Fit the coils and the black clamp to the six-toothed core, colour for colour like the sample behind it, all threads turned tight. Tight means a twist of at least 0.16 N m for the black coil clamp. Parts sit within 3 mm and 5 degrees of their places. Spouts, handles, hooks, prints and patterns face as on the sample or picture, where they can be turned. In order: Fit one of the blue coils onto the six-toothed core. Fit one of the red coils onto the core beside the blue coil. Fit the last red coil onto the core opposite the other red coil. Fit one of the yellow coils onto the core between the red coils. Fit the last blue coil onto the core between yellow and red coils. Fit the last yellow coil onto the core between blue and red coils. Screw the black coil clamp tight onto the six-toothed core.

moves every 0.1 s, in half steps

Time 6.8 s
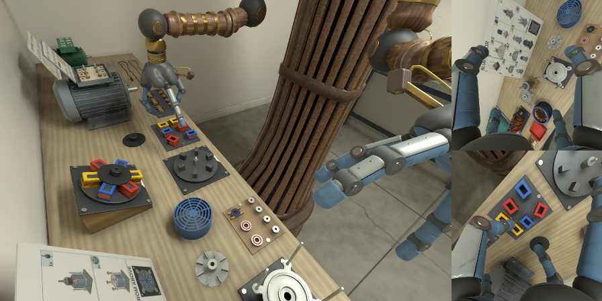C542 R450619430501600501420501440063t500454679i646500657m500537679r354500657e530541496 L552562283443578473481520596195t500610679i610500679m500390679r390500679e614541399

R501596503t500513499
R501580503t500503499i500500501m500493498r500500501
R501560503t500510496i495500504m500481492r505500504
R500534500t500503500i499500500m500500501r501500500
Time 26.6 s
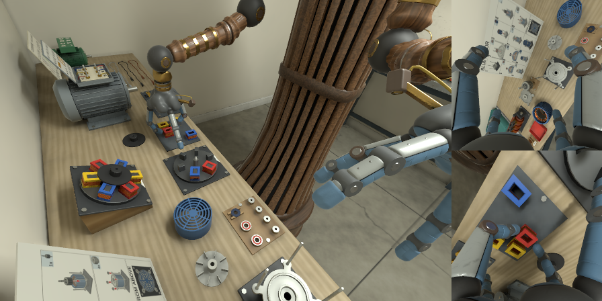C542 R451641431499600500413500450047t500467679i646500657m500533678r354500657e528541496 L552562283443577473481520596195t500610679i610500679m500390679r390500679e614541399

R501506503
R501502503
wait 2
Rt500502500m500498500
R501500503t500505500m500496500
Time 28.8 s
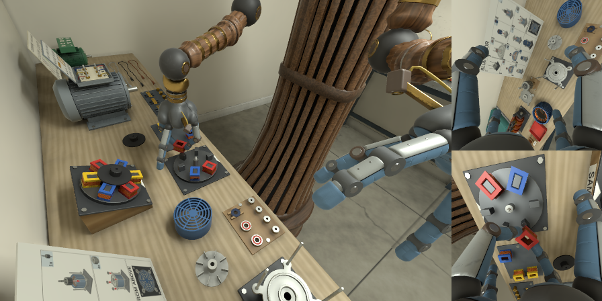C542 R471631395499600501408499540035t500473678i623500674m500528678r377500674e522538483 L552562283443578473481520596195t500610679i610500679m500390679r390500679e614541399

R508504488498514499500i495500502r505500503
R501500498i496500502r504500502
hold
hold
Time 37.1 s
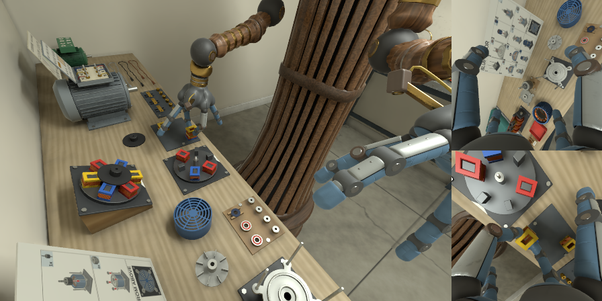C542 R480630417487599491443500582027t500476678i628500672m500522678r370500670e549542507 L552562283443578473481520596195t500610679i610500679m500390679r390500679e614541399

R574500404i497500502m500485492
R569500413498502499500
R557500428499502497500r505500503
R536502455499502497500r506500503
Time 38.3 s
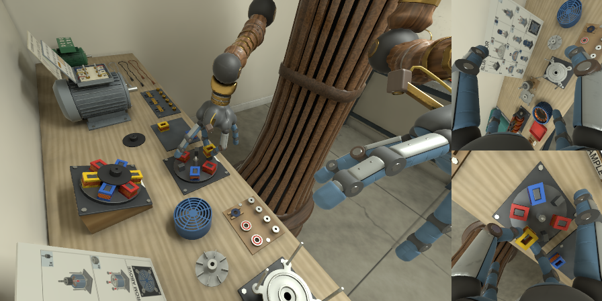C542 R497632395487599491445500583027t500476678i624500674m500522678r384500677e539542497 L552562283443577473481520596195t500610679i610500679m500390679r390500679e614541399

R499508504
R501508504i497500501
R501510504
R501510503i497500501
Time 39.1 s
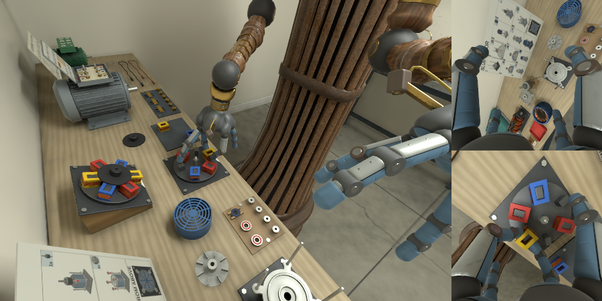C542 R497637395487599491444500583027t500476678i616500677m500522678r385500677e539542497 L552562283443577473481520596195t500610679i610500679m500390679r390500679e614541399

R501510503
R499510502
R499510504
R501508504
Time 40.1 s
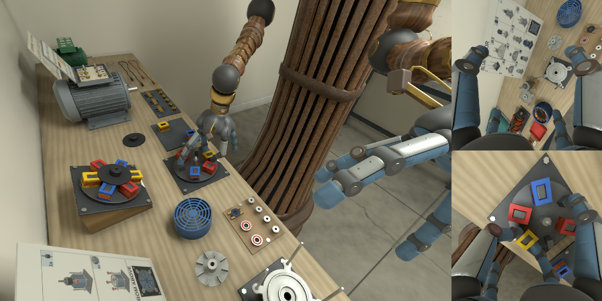C542 R497640395487599491444500583028t500475678i616500677m500523679r385500677e538542496 L552562283443577473481520596195t500610679i610500679m500390679r390500679e614541399

R499494502t500498500m500501500
R499488502t500498500m500502500
R499478504t500498499m500503499
R496468511t500497499m500504499
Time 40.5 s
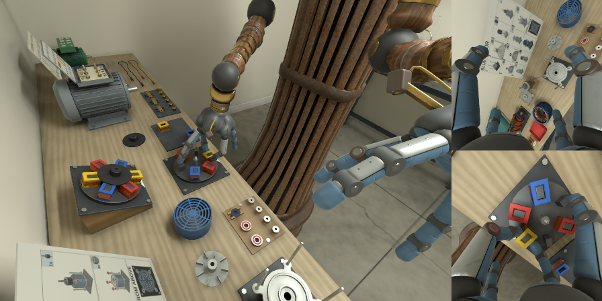C542 R497637395487599491444500583033t500473678i616500677m500525679r385500677e539542497 L552562283443577473481520596195t500610679i610500679m500390679r390500679e614541399

R488462523t500498500i506500497m500505500r494500497
R470474553500502500500i517500491r484500492
R450490582500504500500i519500489r483500491
R439500602500506500500t500499501i516500490r480500488
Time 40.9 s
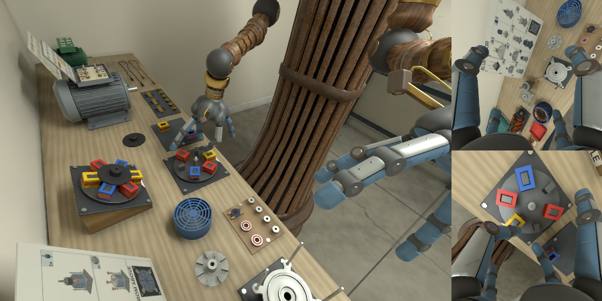C542 R490632406487599491445501583039t500471678i629500670m500529678r372500671e545542504 L552562283443577473481520596195t500610679i610500679m500390679r390500679e614541399

R435502609499506502500i512500491r485500489
R442510601499506502500i511500491r488500490
R452518583502504501500i509500493m500501500
R470520553502504501500r495500496
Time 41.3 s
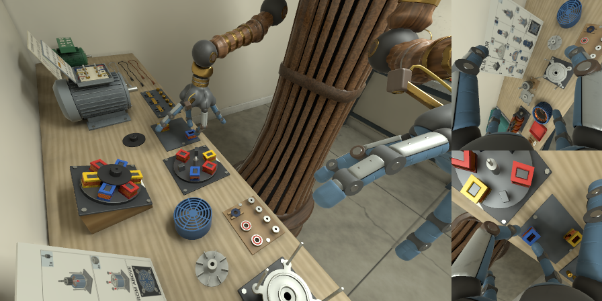C542 R478634427487599491448501585040t500470679i643500660m500530678r360500663e553541510 L552562283443577473481520596195t500610679i610500679m500390679r390500679e614541399

R486518523
Ri501500499
Rr496500496
hold
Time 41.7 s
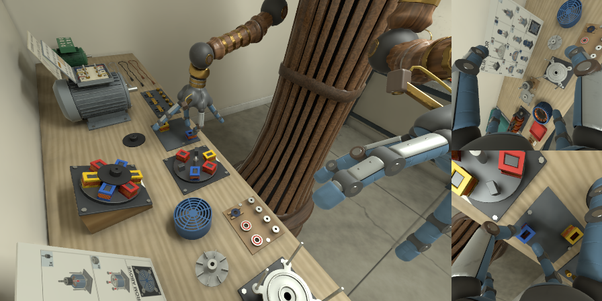C542 R476636430487599491449501586041t500470679i645500658m500530678r356500660e553541510 L552562283443577473481520596195t500610679i610500679m500390679r390500679e614541399

R501500503r497500497
Rr495500496
hold
R499502502r497500497
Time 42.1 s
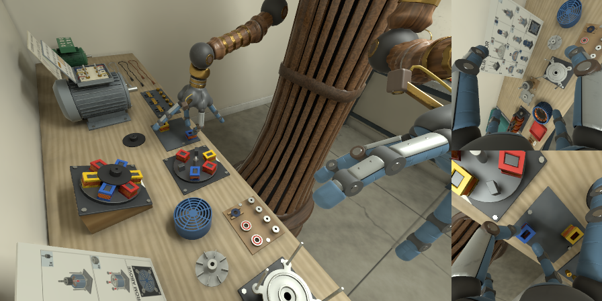C542 R476636430486599492449500586041t500470679i646500658m500530678r355500658e553541510 L552562283443577473481520596195t500610679i610500679m500390679r390500679e614541399

R500506500
R502512501
R501518503502500501500
R501520503
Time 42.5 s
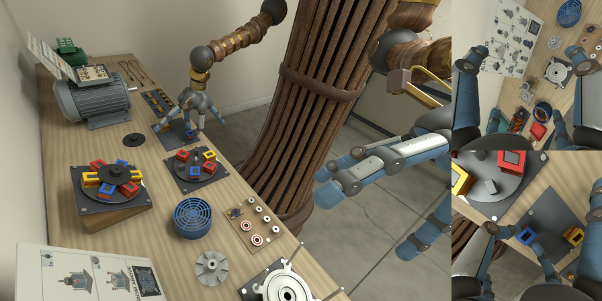C542 R476639430486599492449500586041t500470679i646500658m500530678r354500657e553541510 L552562283443577473481520596195t500610679i610500679m500390679r390500679e614541399

R499518502
R499512502
hold
hold
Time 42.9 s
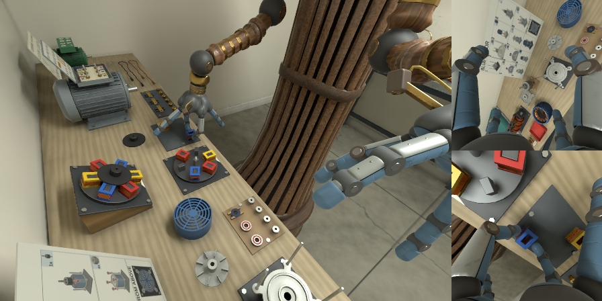C542 R476642429486599493449499586041t500470679i646500658m500530678r354500657e552541509 L552562283443577473481520596195t500610679i610500679m500390679r390500679e614541399

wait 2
R501500503t500503500m500498501
R501502503t500505500m500496501
Rt500505500m500495500
R499502502t500505500m500494500
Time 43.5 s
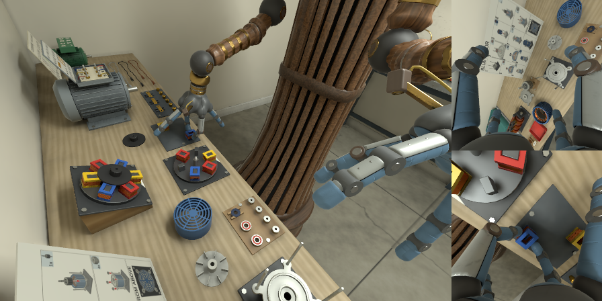C542 R476642429486599493449499586034t500474679i646500658m500527679r354500657e552541509 L552562283443577473481520596195t500610679i610500679m500390679r390500679e614541399

R499500502t500505500m500494500
R501496503t500506500m500494500
R503490497500494500500t500503499m500496498
R504482489500484500500t500506496i496500503m500489494r504500504
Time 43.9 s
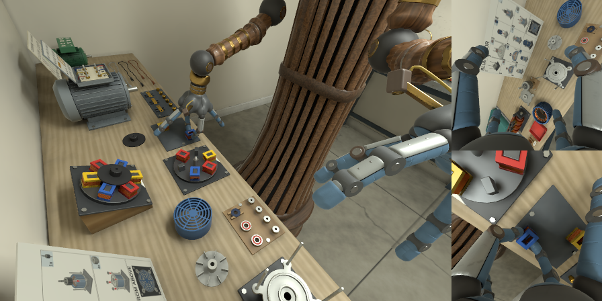C542 R476642429486599492447499585029t500477680i646500658m500525681r354500657e552541509 L552562283443577473481520596195t500610679i610500679m500390679r390500679e614541399

R507464471498466499500t500510494i493500506m500483490r507500506
R513450454498446499500t500511493i492500506m500482490r507500506
R519452443500434500500t500512494i492500506r508500506
R519464437500428500500i492500506r508500506
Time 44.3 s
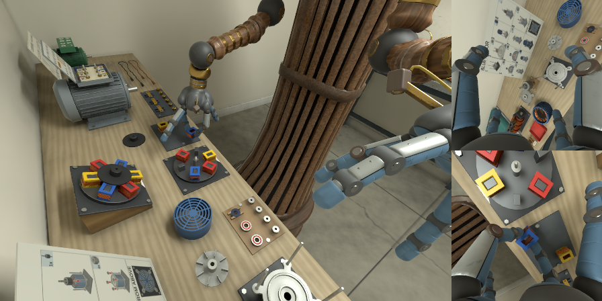C542 R479633419490599488420500560026t500477679i638500664m500523679r361500663e549542508 L552562283443577473481520596195t500610679i610500679m500390679r390500679e614541399

R517480434500426500500i492500505r508500506
R519492437501428498500i492500505r508500505
R516498446499436497500i492500505r508500505
R512502456498448499500i492500505r508500505
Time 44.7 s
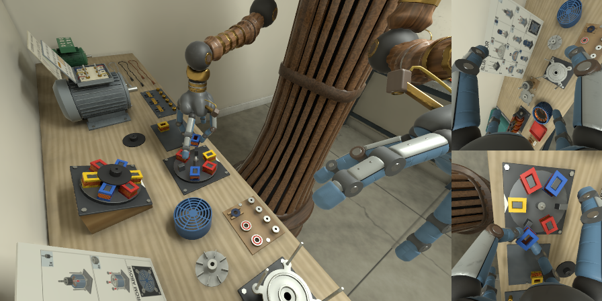C542 R483631405498599485400500510026t500477679i628500670m500523679r371500670e541542502 L552562283443578473481520596195t500610679i610500679m500390679r390500679e614541399

R508502475498468499500i492500505r508500505
R505502491498486499500i491500504r508500504
hold
Ri494500503m500484492
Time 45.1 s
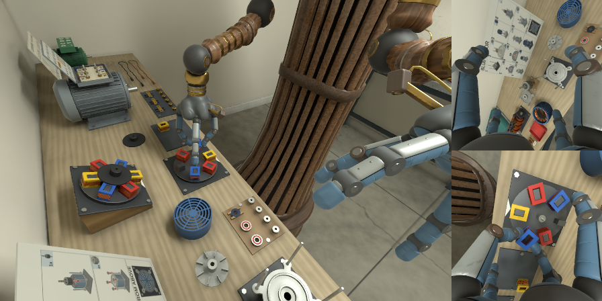C542 R484631401501599484400500494026t500477679i618500676m500523679r380500676e538542499 L552562283443577473481520596195t500610679i610500679m500390679r390500679e614541399

Rr504500501
hold
R499500502
R499504502
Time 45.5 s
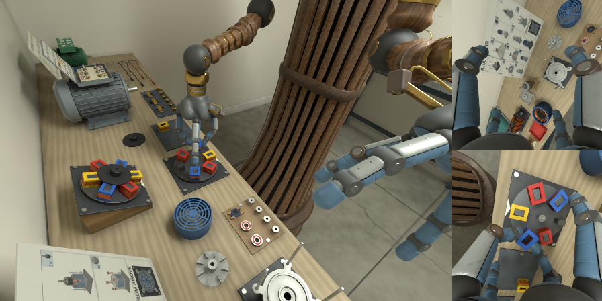C542 R484632401501599484400500495026t500477679i615500677m500523679r384500677e538542499 L552562283443577473481520596195t500610679i610500679m500390679r390500679e614541399

R499508504
R501508504
R501508503
R501510503
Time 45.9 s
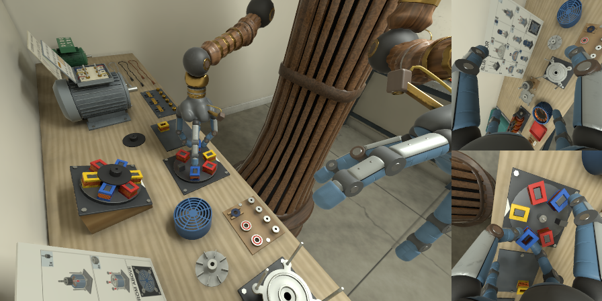C542 R484634401501599484400500495026t500477679i615500677m500523679r385500677e538542499 L552562283443577473481520596195t500610679i610500679m500390679r390500679e614541399

R499510502
R499510502
R499510504
R501510504
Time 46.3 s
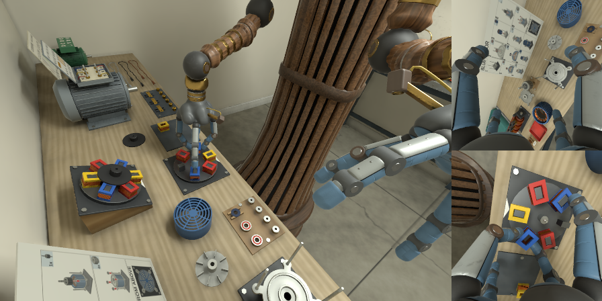C542 R484636401501599484400500495026t500477679i615500677m500523679r385500677e537542498 L552562283443577473481520596195t500610679i610500679m500390679r390500679e614541399

R501508503
R499508502
R499510502
R499510504
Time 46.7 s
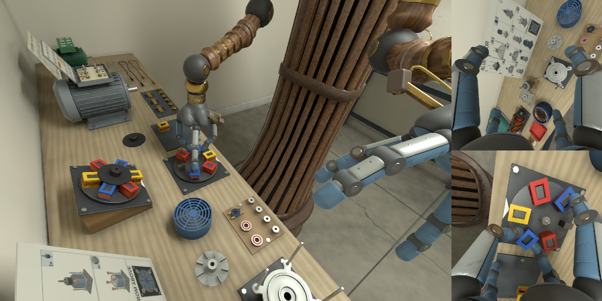C542 R484639401501599484400500495026t500477679i615500677m500523679r385500677e537542498 L552562283443577473481520596195t500610679i610500679m500390679r390500679e614541399

R499510504
R499506502
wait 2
Rt500508496m500489495
R501500503t500502499m500497499
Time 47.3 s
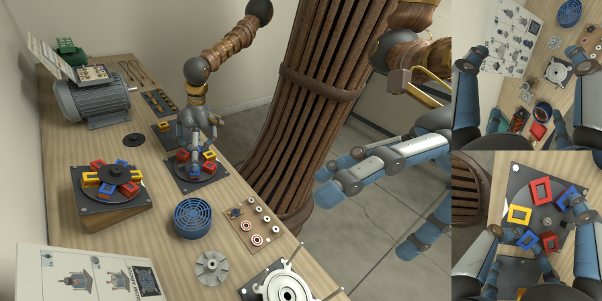C542 R484640401501599484400500495026t500477679i615500677m500523679r385500677e537542498 L552562283443577473481520596195t500610679i610500679m500390679r390500679e614541399

R501496503t500499500m500501500
R499494502t500499500m500501500
R499488502t500498500m500501500
R499478504t500498499m500502499
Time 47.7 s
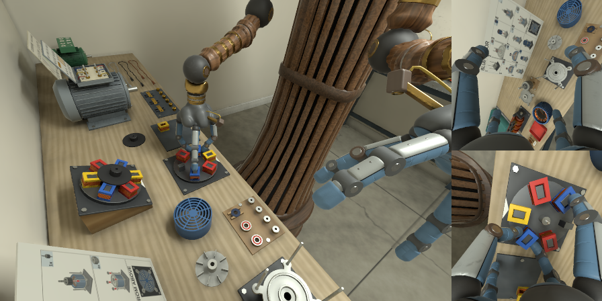C542 R484638401501599484400500495031t500474679i615500677m500525679r385500677e537542498 L552562283443577473481520596195t500610679i610500679m500390679r390500679e614541399

R494466511502498501500t500494499i509500496m500506499r491500496
R483462520504494501500t500491500i517500491m500508500r484500492
R456474544506482502500t500493500i519500489r479500488
R431490570507472504500t500497500i516500490r481500487
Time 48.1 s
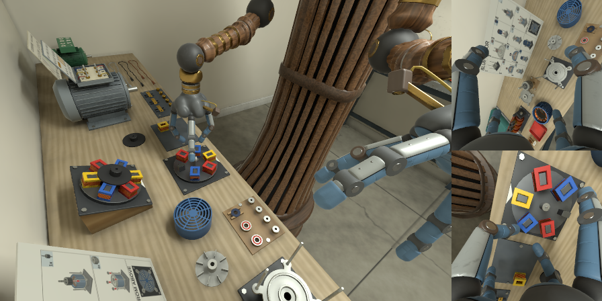C542 R477632408500599487401498485046t500466679i632500669m500532679r367500668e538542499 L552562283443577473481520596195t500610679i610500679m500390679r390500679e614541399

R414498583509468505500i514500490r486500489
R407500590511466504500i511500491r490500492
R405498591511464504500
R409500590511464504500i505500496
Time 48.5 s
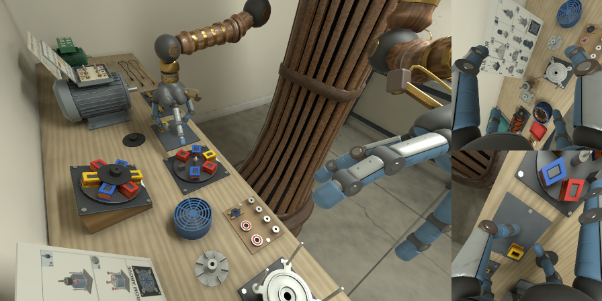C542 R457632428500600494409498459047t500466679i642500661m500533679r355500658e535542499 L552562283443577473481520596195t500610679i610500679m500390679r390500679e614541399

R419508581512468502500i505500496r499500499
R431516568510474501500
R457520543506484502500i501500499
R481518519503494503500i501500499
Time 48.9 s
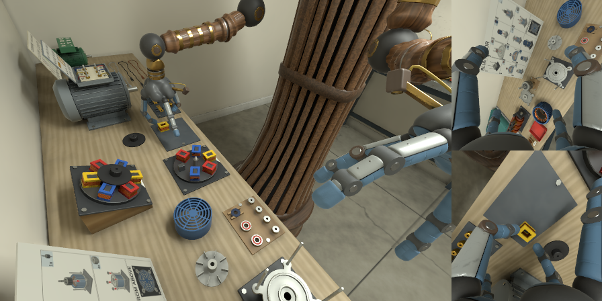C542 R444636440500600499417500444047t500466679i644500659m500533679r355500658e529541497 L551562283443578473481520596195t500610679i610500679m500390679r390500679e614541399

hold
hold
R502500501500500500500
hold
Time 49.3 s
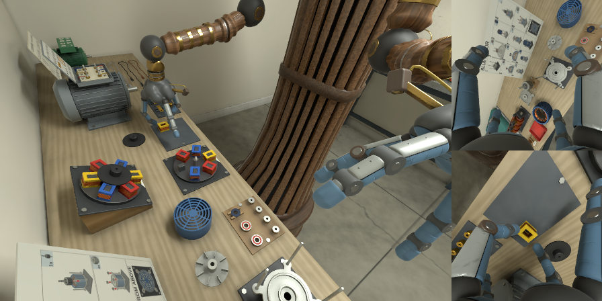C542 R444637441500600500417500444047t500466679i644500659m500533679r355500658e528541497 L552562283443577473481520596195t500610679i610500679m500390679r390500679e614541399

hold
R502502501
R502508501
R502514501500498500500
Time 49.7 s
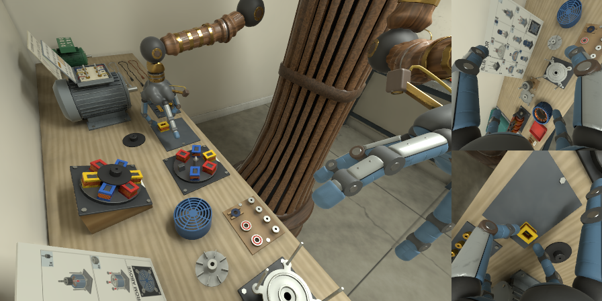C542 R444638440500600500417500444047t500466679i644500659m500533679r355500658e528541497 L552562283443577473481520596195t500610679i610500679m500390679r390500679e614541399

R502518501
R502518501
R502516501
hold
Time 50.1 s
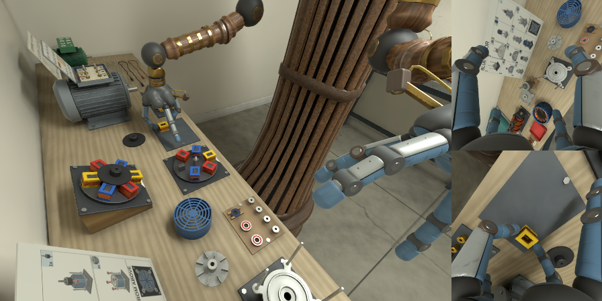C542 R444642440500600500418500443047t500466679i644500659m500533679r355500658e527541496 L552562283443578473481520596195t500610679i610500679m500390679r390500679e614541399

hold
hold
hold
R499500502t500504500m500495500
R499502502
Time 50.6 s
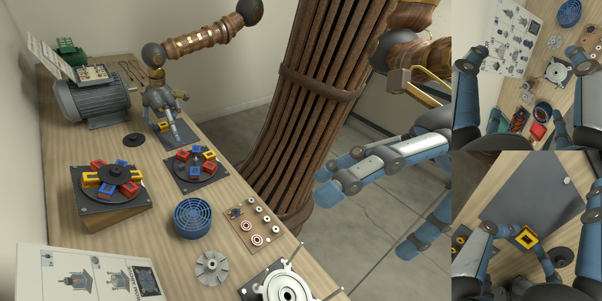C542 R444642440500600500418500443043t500468679i644500659m500531679r355500658e527541496 L552562283443577473481520596195t500610679i610500679m500390679r390500679e614541399

Rt500504500m500494500
R501502503t500504500m500494499
R501500503t500504500m500494499
R502496501t500502499m500496498
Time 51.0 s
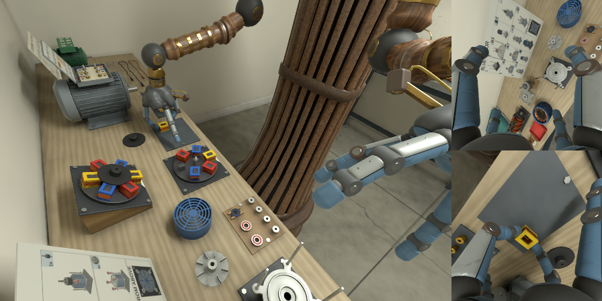C542 R444642440500600500418500443037t500471679i644500659m500528680r355500658e527541496 L552562283443577473481520596195t500610679i610500679m500390679r390500679e614541399

R507490492t500505497i499500501m500490495r503500503
R514480477t500510495i495500504m500484492r506500505
R526460445t500511494i491500507m500484492r508500506
R541444414t500511495i491500507r508500506
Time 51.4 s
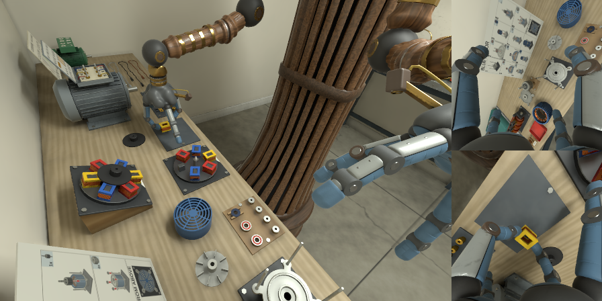C542 R448636431500600500418500443035t500472678i638500664m500526678r361500663e528541496 L552562283443578473481520596195t500610679i610500679m500390679r390500679e614541399

R551446397500502500500i492500506r508500506
R555462392i492500505r508500505
R555480390t500511495i492500505r508500505
R553492389i492500505r508500505
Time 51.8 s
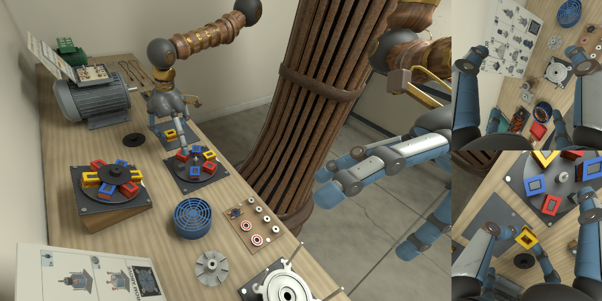C542 R460629407499600501417500444035t500472678i628500671m500526678r370500669e524540489 L552562283443578473481520596195t500610679i610500679m500390679r390500679e614541399

R553498391498502499500i492500505r507500504
R552498393i493500504r507500504
R548500404r507500504
R541504421
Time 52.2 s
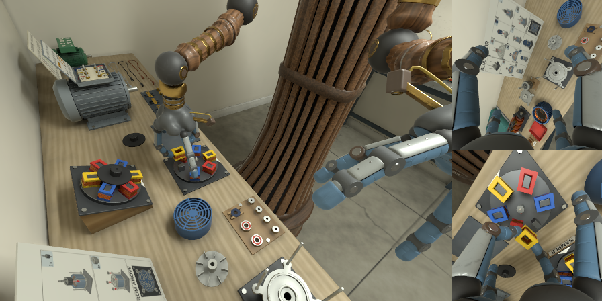C542 R471630384499600501416500445035t500472678i621500675m500526678r378500674e518536476 L552562283443578473481520596195t500610679i610500679m500390679r390500679e614541399

R524506453498500499500i498500501r506500503
R510506482i498500501r506500503
R503506499
hold
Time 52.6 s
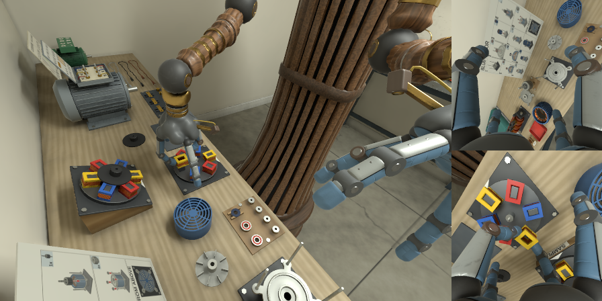C542 R473631379499600501416500445035t500472678i619500676m500526678r384500677e516534470 L552562283443577473481520596195t500610679i610500679m500390679r390500679e614541399

hold
hold
hold
R499502502
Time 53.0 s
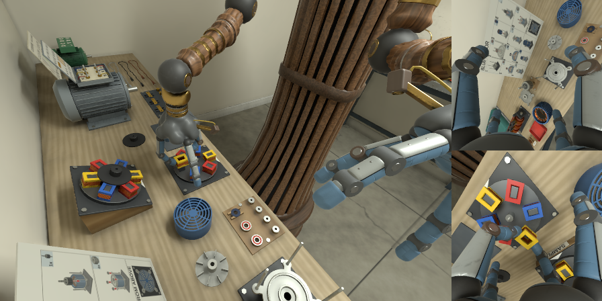C542 R473632379500600500416500445035t500472678i619500676m500526678r385500677e516534470 L552562283443577473481520596195t500610679i610500679m500390679r390500679e614541399

R499506504500502500500
R499508504
R499508502
R501508503
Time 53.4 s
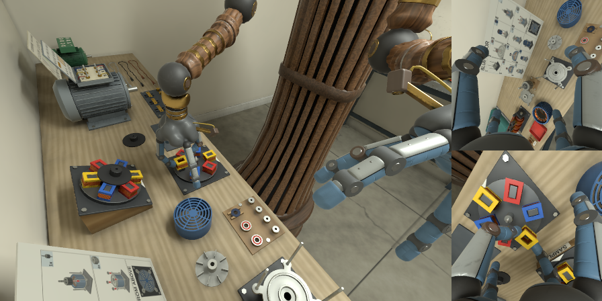C542 R473634379500600500416500446035t500472678i619500676m500526678r385500677e516534469 L552562283443577473481520596195t500610679i610500679m500390679r390500679e614541399

R501510503
R501510504
R499508502
R501508503
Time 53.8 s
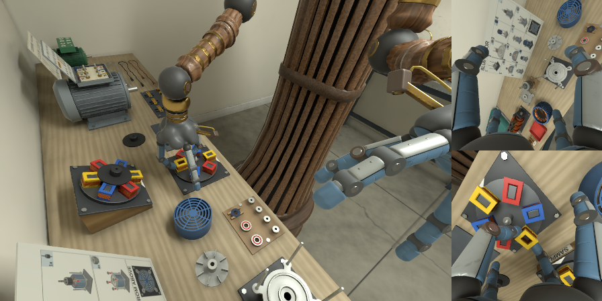C542 R473636379500600500416500446035t500472678i619500676m500526678r385500677e516533469 L552562283443577473481520596195t500610679i610500679m500390679r390500679e614541399

R501510504
R501510504
R499508502
R501508503
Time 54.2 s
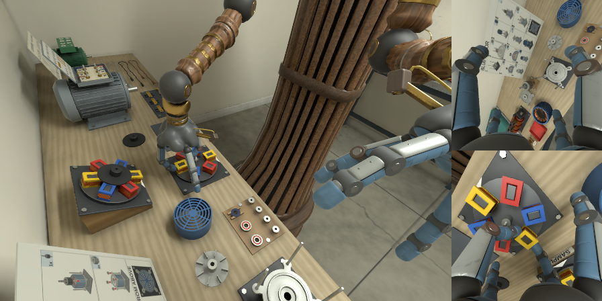C542 R473639379500600501416500446035t500472678i619500676m500526678r385500677e515533468 L552562283443577473481520596195t500610679i610500679m500390679r390500679e614541399

R501508503
R499504502
hold
hold
Rt500506498m500492497
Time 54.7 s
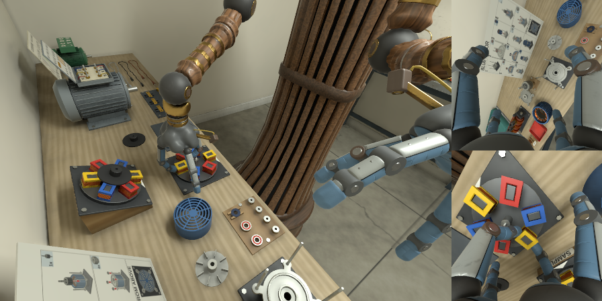C542 R473640379500600500416500446035t500472678i619500676m500526678r385500677e515532467 L552562283443577473481520596195t500610679i610500679m500390679r390500679e614541399

Rt500499500m500499500
R499496504m500501500
R501494504t500498500m500502500
R501492504t500498499m500502499
R499482504m500502500
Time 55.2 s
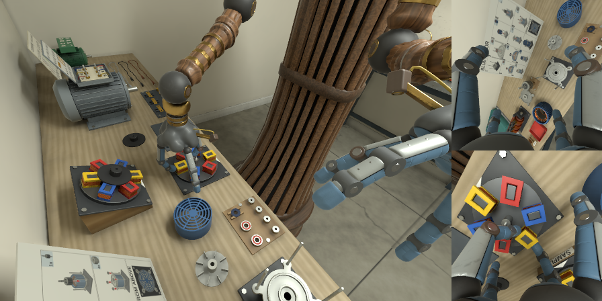C542 R473639379500600501416500446039t500470679i619500676m500529679r385500677e515533468 L552562283443578473481520596195t500610679i610500679m500390679r390500679e614541399

R493464508500496500500t500498500m500502500
R482446517500488500500t500500501i509500495m500503500r490500495
R463440530498476499500i516500490r483500491
R449442540498468499500i521500486r483500491
